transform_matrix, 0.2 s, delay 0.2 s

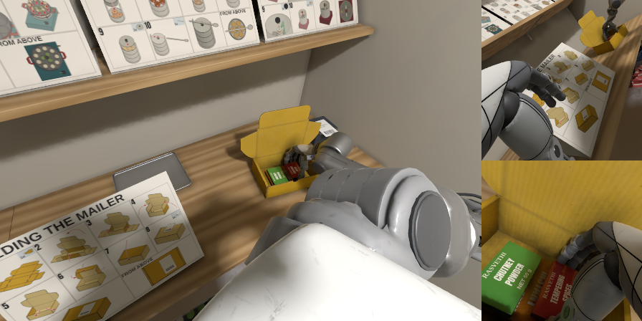R 264 -661 50, 13 16 -98, 79 -62 0, 75, tips 11 4 134, 25 94 136, 7 94 135, -11 95 131. L 383 301 227, 11 -41 -91, -23 88 -42, 84, tips 10 0 134, 26 -101 135, 7 -101 135, -11 -44 71. Base. Head -54 46. Camera 98 -66 697, 40 -57 -72, -81 -58 0
right matrix: 0.604 0.787 0.125 0.264 0.770 -0.617 0.164 -0.661 0.206 -0.002 -0.979 0.050; gripper: 0.075; thumb: 0.011 0.004 0.134; index: 0.025 0.094 0.136; middle: 0.007 0.094 0.135; ring: -0.011 0.095 0.131
left matrix: -0.966 -0.231 0.112 0.383 -0.257 0.876 -0.408 0.301 -0.004 -0.423 -0.906 0.227; gripper: 0.084; thumb: 0.010 0.000 0.134; index: 0.026 -0.101 0.135; middle: 0.007 -0.101 0.135; ring: -0.011 -0.044 0.071
base: 0.000 0.000 0.000
head: -0.949 0.801

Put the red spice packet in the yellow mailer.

right matrix: 0.605 0.786 0.127 0.264 0.769 -0.618 0.162 -0.661 0.205 0.000 -0.979 0.042; gripper: 0.077; thumb: 0.011 0.002 0.134; index: 0.025 0.095 0.136; middle: 0.007 0.095 0.135; ring: -0.011 0.096 0.131
left matrix: -0.966 -0.231 0.112 0.383 -0.257 0.876 -0.409 0.301 -0.003 -0.424 -0.906 0.227; gripper: 0.085; thumb: 0.010 -0.001 0.134; middle: 0.007 -0.102 0.135; ring: -0.011 -0.043 0.071
head: -0.948 0.800
